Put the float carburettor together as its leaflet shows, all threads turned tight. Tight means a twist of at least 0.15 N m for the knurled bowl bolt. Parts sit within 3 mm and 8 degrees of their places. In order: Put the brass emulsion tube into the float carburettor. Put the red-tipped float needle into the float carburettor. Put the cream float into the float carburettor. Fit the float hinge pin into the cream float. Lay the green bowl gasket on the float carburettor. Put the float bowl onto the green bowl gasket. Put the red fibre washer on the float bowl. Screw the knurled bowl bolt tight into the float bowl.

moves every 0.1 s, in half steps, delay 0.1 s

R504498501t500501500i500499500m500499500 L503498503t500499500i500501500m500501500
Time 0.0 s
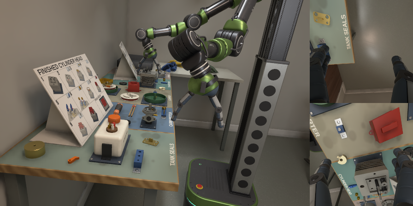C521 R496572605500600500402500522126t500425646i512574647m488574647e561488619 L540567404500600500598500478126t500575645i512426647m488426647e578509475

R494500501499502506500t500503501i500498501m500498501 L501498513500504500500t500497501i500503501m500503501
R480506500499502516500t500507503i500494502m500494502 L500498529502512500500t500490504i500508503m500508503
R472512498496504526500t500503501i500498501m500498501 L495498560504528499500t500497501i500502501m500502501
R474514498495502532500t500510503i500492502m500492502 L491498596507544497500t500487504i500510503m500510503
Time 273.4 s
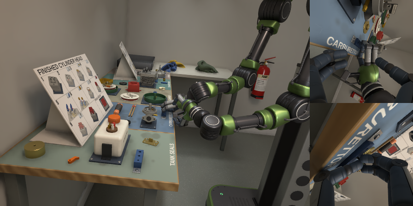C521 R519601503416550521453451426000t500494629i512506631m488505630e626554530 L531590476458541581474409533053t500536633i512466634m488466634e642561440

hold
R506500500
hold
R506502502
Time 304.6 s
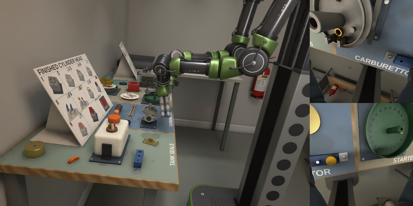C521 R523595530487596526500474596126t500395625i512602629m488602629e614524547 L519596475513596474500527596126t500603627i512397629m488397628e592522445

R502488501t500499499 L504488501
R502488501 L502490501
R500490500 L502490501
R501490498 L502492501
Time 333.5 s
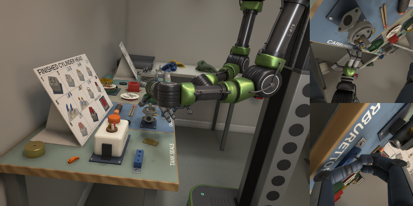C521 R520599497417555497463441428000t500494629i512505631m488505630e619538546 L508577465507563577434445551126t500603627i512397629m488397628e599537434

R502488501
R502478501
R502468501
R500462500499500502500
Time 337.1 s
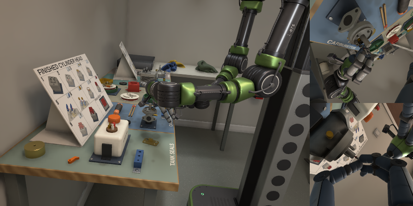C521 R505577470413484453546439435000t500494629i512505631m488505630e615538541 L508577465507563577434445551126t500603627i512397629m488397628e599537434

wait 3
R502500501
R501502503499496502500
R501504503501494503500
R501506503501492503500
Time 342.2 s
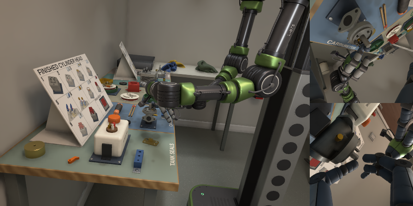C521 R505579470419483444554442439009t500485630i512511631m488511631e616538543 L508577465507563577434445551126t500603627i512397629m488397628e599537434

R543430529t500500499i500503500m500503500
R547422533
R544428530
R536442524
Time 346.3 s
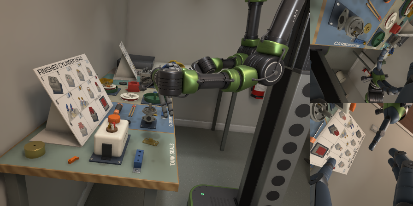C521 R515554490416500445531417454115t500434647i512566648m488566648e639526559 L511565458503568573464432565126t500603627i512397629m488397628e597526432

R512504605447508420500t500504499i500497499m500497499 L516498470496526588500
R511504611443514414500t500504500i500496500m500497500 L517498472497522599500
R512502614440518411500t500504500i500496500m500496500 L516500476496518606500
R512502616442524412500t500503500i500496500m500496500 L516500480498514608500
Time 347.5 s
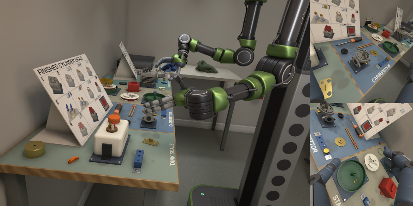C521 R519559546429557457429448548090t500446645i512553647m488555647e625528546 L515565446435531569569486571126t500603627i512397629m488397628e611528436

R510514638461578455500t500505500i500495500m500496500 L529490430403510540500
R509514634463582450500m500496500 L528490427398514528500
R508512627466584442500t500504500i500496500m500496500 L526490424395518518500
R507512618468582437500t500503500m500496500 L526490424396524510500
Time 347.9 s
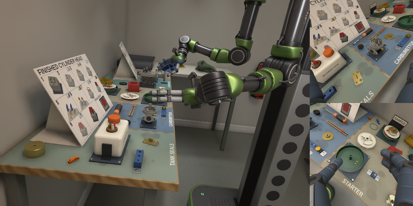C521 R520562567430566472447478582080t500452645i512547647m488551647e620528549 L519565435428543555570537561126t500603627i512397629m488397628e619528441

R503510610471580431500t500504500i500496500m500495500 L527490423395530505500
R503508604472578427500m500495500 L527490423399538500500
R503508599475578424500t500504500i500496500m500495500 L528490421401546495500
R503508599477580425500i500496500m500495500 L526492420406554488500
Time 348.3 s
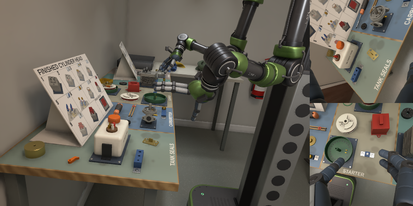C521 R521564585448584486484506599072t500456645i512543647m488545647e613527555 L523564423432565535573565522126t500603627i512397629m488397628e622527442

R503512599483582427500t500503500i500498500m500498500 L525492422411560481500
R503524599490586436500t500513498i500491499m500491499 L523492421420566474500
R502540595498588444500t500502500i500498500m500497500 L523492421429572467500
R504566581504580456500m500498500 L523494421443578459500
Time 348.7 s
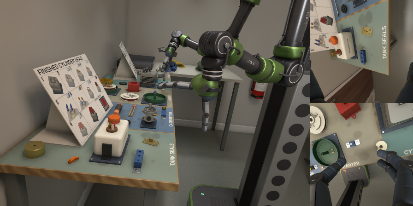C521 R521567601479598492530514594062t500461645i512539646m488540647e602524565 L527563411446582518576557468126t500603627i512397629m488397628e620528441

R503592561508564469500 L521494422455582451500
R504600540507542481500 L521496422466588449500
R503590520506524489500 L521494422477592448500
R503564510 L523496421482596457500
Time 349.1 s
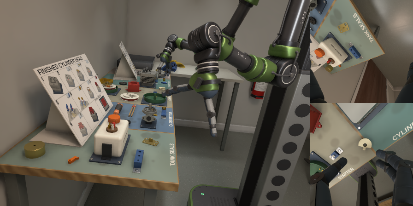C521 R522579612498600498565503576061t500461645i512538647m488538647e598523569 L530563399472595511562526426126t500603627i512397629m488397628e612528437

L526494420482600468500
L528496421482600480500
L529496423480598490500
L527496435482586497500
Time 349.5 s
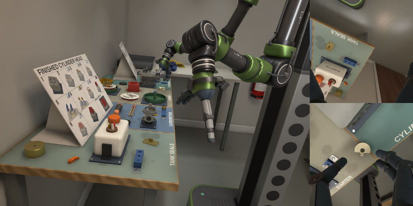C521 R522587614501600500568500573061t500461645i512538647m488538647e598522569 L534562387497600509520510402126t500603627i512397629m488397628e608528435

L521496450484568503500
L515498467489544502500
L507498481
hold
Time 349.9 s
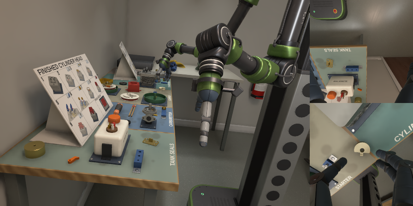C521 R522587614500600500568500573061t500461645i512538647m488538647e598522569 L537562378500600502480502402126t500603627i512397629m488397628e613528437

hold
hold
hold
hold
hold
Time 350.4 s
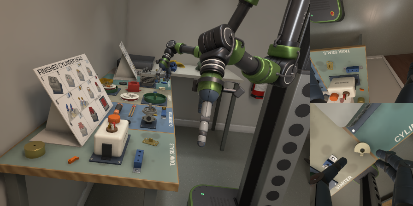C521 R522587614500600500568500573061t500461645i512538647m488538647e598522569 L538562377500600500476500403126t500603627i512397629m488397628e613528437

L503500499
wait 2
R503508499
R503518499 L503500499
R504534500501500503500
R504546501
R504550501
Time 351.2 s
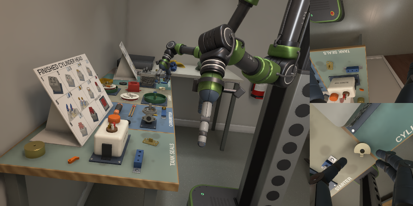C521 R522590614500600500568500573061t500461645i512538647m488538647e598522569 L538562377500600500476500403126t500603627i512397629m488397628e613528437

R502548501
R503542499
R503536499
R503528499
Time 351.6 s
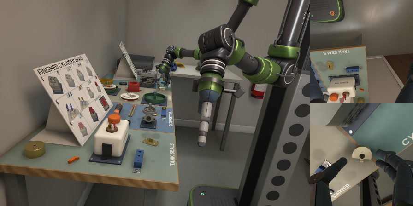C521 R522597614499600500568500573061t500461645i512538647m488538647e597522570 L538562377500600500476500403126t500603627i512397629m488397628e613528437

R502520501
hold
hold
R501500498
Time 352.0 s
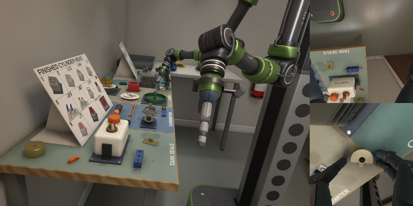C521 R522601614499600500568500573061t500461645i512538647m488538647e596521571 L538562377500600500476500403126t500603627i512397629m488397628e613528437

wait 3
Rt500504500i500496500m500496500
Rt500505500i500495500m500495500
Rt500505500i500495500m500495500
Rt500505500i500495500m500495500
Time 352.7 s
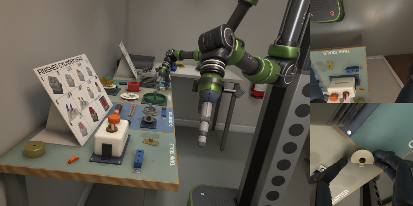C521 R522601614499600500568500573056t500463645i512536647m488536647e596521571 L538562377500600500476500403126t500603627i512397629m488397628e613528437

Rt500505500i500495500m500495500
Rt500505500i500495500m500495500
Rt500505500i500495500m500495500
Rt500505500i500495500m500495500
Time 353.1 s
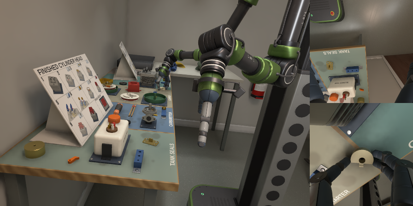C521 R522602614499600500568500573043t500469646i512530647m488530647e596521571 L538562377500600500476500403126t500603627i512397629m488397628e613528437

Rt500501500i500499500m500499500
Rt500504499i500497499m500497499
Rt500507498i500495499m500495499
hold
Ri500494499m500494499
R502496501t500507499
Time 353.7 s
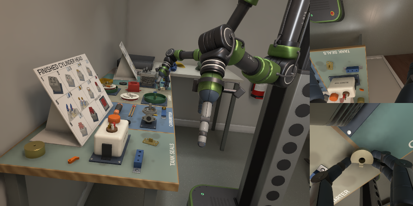C521 R522602614499600500568500573041t500471645i512529647m488528647e596521571 L538562377500600500476500403126t500603627i512397629m488397628e613528437

R502492501
R503480499
R503466499
R503450499
R503440499
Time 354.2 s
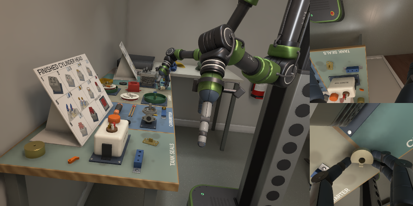C521 R522599614499600500568500573041t500471646i512529647m488528647e597522570 L538562377500600500476500403126t500603627i512397629m488397628e613528437

R503442499
R503452499
R503468499
hold
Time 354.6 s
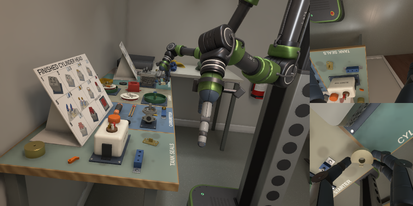C521 R522591614499600500568500573041t500471646i512529647m488528647e598522569 L538562377500600500476500403126t500603627i512397629m488397628e613528437

hold
hold
hold
R502482501
R501462498
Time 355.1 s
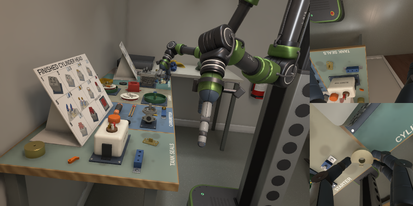C521 R523589614499600500568500573041t500471646i512529647m488528647e598523569 L538562377500600500476500403126t500603627i512397629m488397628e613528437

R501428492
R500404478501498498500
R496396454501492498500
R494404425498486499500
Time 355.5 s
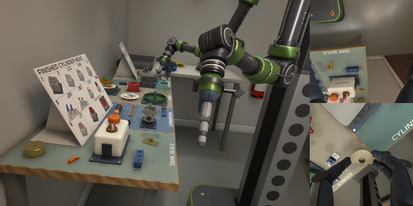C521 R522581613499600500568500573041t500471646i512529647m488528647e599523568 L538562377500600500476500403126t500603627i512397629m488397628e613528437

R491430394498480499500
R489456370498476499500
R487476354500474500500
R487488348500474500500
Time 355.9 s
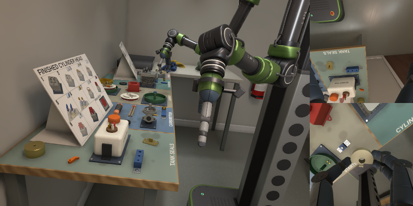C521 R521568600500600500561500579041t500471646i512529647m488528647e601524563 L538562377500600500476500403126t500603627i512397629m488397628e613528437

R486494345500474500500
R486496345497472501500
R486496345497472501500
R486496345497472501500
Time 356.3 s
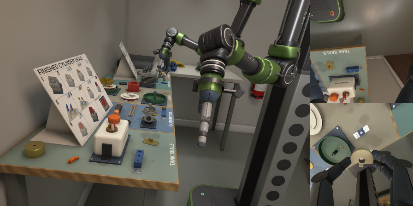C521 R518567576500600501550499587041t500471646i512529647m488528647e604526556 L538562377500600500476500403126t500603627i512397629m488397628e613528437

R486496345497472501500
R486496345498472499500
R483496346499472502500
R485496347499472502500
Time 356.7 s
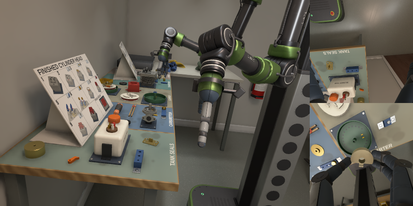C521 R516567552500600500536500593041t500471646i512529647m488528647e605526551 L538562377500600500476500403126t500603627i512397629m488397628e613528437

R486496345499474502500
R486496345497474501500
R486496345498472499500
R486496345498472499500
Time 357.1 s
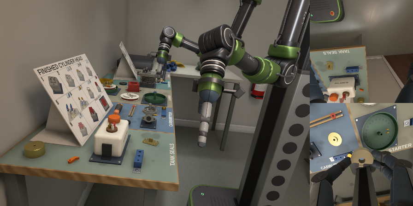C521 R513566529499600501522499597041t500471646i512529647m488528647e602526547 L538562377500600500476500403126t500603627i512397629m488397628e613528437

R486496345498472499500
R486496345497472501500
R485496347497472501500
R485496347499472502500
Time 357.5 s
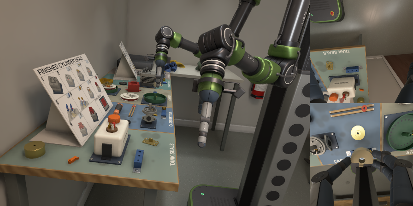C521 R510566505500600501508500600041t500471646i512529647m488528647e595524542 L538562377500600500476500403126t500603627i512397629m488397628e613528437

R486496351499474502500
R487496360499476502500
R490496385497480501500
R494496414497484501500
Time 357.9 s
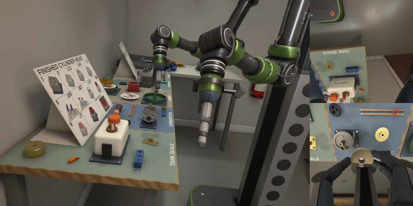C521 R507566481499600501493499600041t500471646i512529647m488528647e586520533 L538562377500600500476500403126t500603627i512397629m488397628e613528437

R498496448
hold
hold
hold
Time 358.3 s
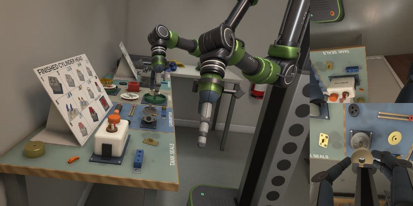C521 R506565470499600500487500599041t500471646i512529647m488528647e582517527 L538562377500600500476500403126t500603627i512397629m488397628e613528437

hold
hold
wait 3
R502498505
hold
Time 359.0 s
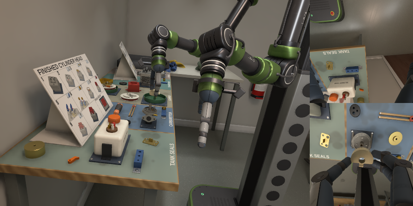C521 R506565470499600500486500599041t500471646i512529647m488528647e582517527 L538562377500600500476500403126t500603627i512397629m488397628e613528437

hold
hold
hold
R499506502
R496514500
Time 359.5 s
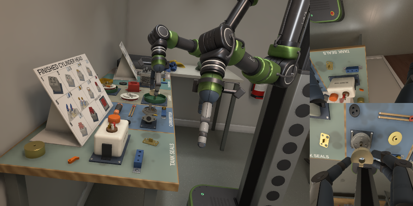C521 R506565470499600500486500599041t500471646i512529647m488528647e582517527 L538562377500600500476500403126t500603627i512397629m488397628e613528437

R490528498503498499500
R485538499
R485546499503498499500
R485544499
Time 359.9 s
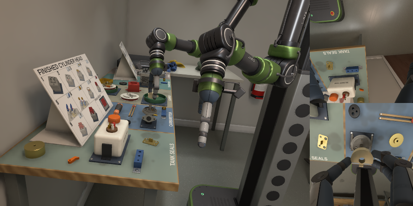C521 R505570470499600501486499599041t500471646i512529647m488528647e580516527 L538562377500600500476500403126t500603627i512397629m488397628e613528437

R489534500
R496522500
R499512502
hold
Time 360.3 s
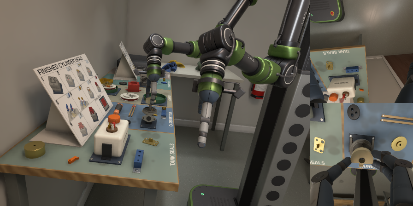C521 R503575470500600501485499599041t500471646i512529647m488528647e578514526 L538562377500600500476500403126t500603627i512397629m488397628e613528437

hold
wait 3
R502500501
R502502501
R504504501
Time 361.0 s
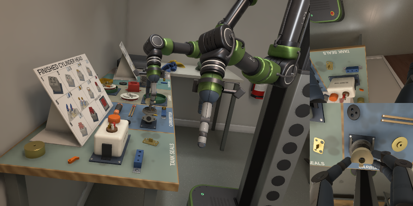C521 R503576470499600501485499599041t500471646i512529647m488528647e578514526 L538562377500600500476500403126t500603627i512397629m488397628e613528437

R504506501
R503506503
R501508503
R501506503
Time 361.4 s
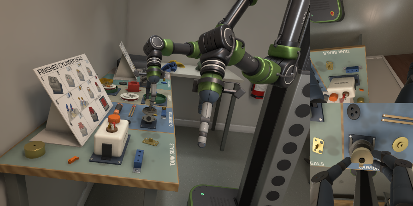C521 R503577470499600501485499599041t500471646i512529647m488528647e578514525 L538562377500600500476500403126t500603627i512397629m488397628e613528437

R502506501
R502504501
R502504501
hold
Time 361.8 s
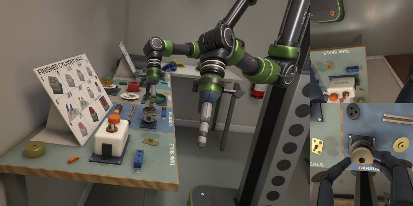C521 R503578470500600501485499599041t500471646i512529647m488528647e577514525 L538562377500600500476500403126t500603627i512397629m488397628e613528437

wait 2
R503500503
R503502503
R503506503
R501508503
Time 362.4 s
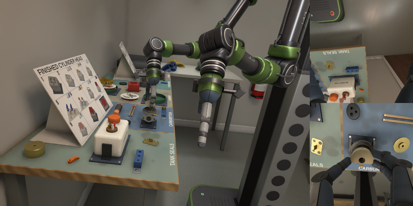C521 R503579470499600501485499599041t500471646i512529647m488528647e577514525 L538562377500600500476500403126t500603627i512397629m488397628e613528437

R502512501
R502512501
R502514501
R501512503
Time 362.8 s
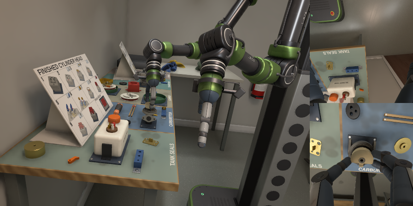C521 R503581470500600501485499599041t500471646i512529647m488528647e577514525 L538562377500600500476500403126t500603627i512397629m488397628e613528437

R501510503
hold
hold
hold
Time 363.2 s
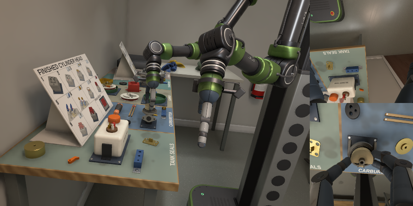C521 R503582470500600501485499599041t500471646i512529647m488528647e577513525 L538562377500600500476500403126t500603627i512397629m488397628e613528437

R503500503
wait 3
Rt500505499i500495499m500496499
Rt500502500i500498500m500499500
Rt500499500i500501500m500501500
Rt500498500i500502500m500502500
Rt500497500i500504500m500504500
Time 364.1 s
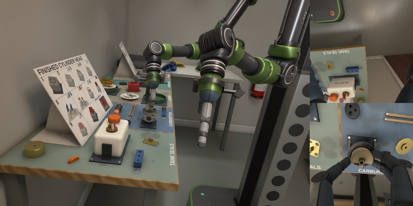C521 R503582470499600501485499599042t500470646i512529647m488529647e577514525 L538562377500600500476500403126t500603627i512397629m488397628e613528437

Rt500496500i500505500m500505500
R502498501t500494500i500505500m500506500
Rt500496500m500504500
hold
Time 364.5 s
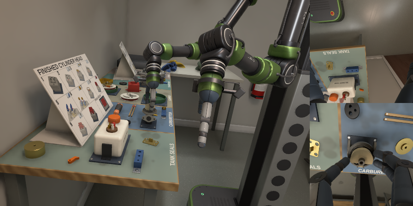C521 R503583470500600501485499599051t500466646i512534647m488534647e577514525 L538562377500600500476500403126t500603627i512397629m488397628e613528437

hold
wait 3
R501494503
R502488501
R502472501
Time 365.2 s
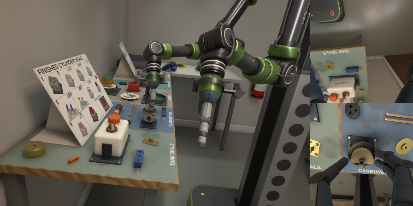C521 R503582470499600501485499599055t500464646i512535647m488536647e577513525 L538562377500600500476500403126t500603627i512397629m488397628e613528437

R504456501
R504438501
R503428503
R501434503
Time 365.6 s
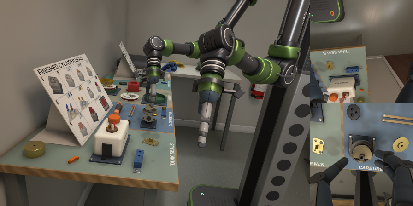C521 R503576469499600501485499599055t500464646i512535647m488536647e578514525 L538562377500600500476500403126t500603627i512397629m488397628e613528437

R503446503
hold
R501482503
hold
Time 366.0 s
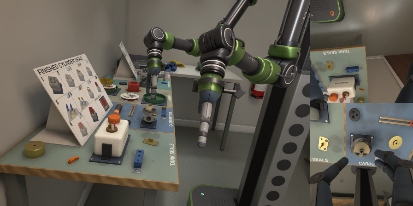C521 R503568470499600501485499599055t500464646i512535647m488536647e578514526 L538562377500600500476500403126t500603627i512397629m488397628e613528437

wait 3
Lt500499501i500502501m500502501
Lt500492506i500508506m500508506
Lt500482513i500518512m500517512
Lt500476516i500524515m500523515
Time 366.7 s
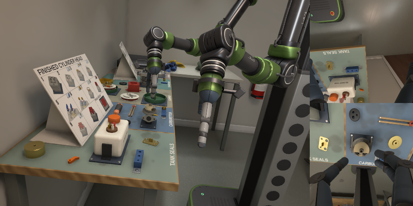C521 R502568470499600501485499599055t500464646i512535647m488536647e578514526 L538562377500600500476500403126t500601628i512400631m488400630e613528437

Lt500480513i500521513m500521513
Li500513507
Lt500494503
R504498501
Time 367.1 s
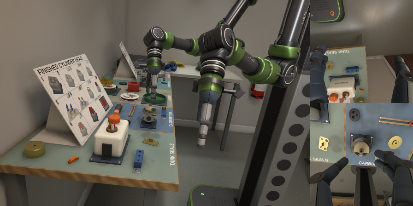C521 R502568470499600501485499599055t500464646i512535647m488536647e578514526 L538562377500600500476500403126t500578645i512423646m488423646e613528437

Lm500501500
R507498509500494500500 L502498505502502501500t500498501i500502501m500502501
R512496524500482500500 L501498513t500490503i500508502m500508502
R522496549500462500500 L500500528506504502500t500496500i500505500m500505500
